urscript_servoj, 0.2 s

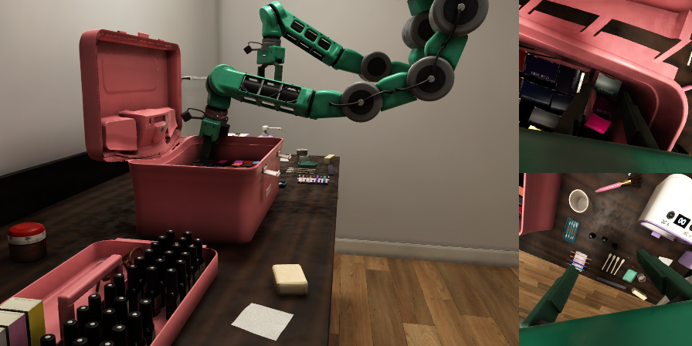R joints -9 -1 93 28 112 163 -101, 503 -140 1041, 3 9 -100, 62 -78 -5, 104. L joints -5 17 39 45 150 106 -24, 637 160 835, 25 -9 -97, 5 -99 10, 47. Torso joints 338. Base. Camera 248 1418 1086, 17 -96 -21, -98 -18 1
servoj([-0.1514, -0.0190, 1.6290, 0.4957, 1.9514, 2.8448, -1.7571]) # right
rq_move(0) # right
servoj([-0.0944, 0.3023, 0.6834, 0.7931, 2.6215, 1.8426, -0.4159]) # left
rq_move(140) # left
set_torso([0.338])
set_base([0.000, 0.000, 0.0000])

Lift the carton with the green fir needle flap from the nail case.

servoj([-0.0825, 0.3392, 0.6655, 0.7584, 2.6518, 1.8312, -0.5085]) # left
rq_move(139) # left
